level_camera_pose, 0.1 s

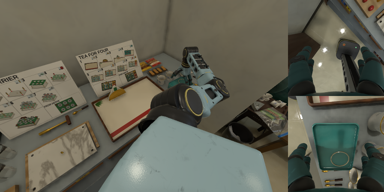R 272 520 599, 0 100 0, -56 0 83, 112, tips 19 -74 127, 19 73 126, -19 74 127, -19 -74 127. L -403 367 -264, 0 100 0, 18 0 98, 112, tips 19 66 131, 19 -66 131, -19 -66 131, -19 66 131. Base. Head -67 49. Camera 1399, 0 75 66, 100 0 0
R568630400500600500444500583112t500500500i500500500m500500500r500500500 L399592184500600500518500598112t500500500i500500500m500500500r500500500 B500500500 E500500

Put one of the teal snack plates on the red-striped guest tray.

R570635401500600500445500583112r500501499
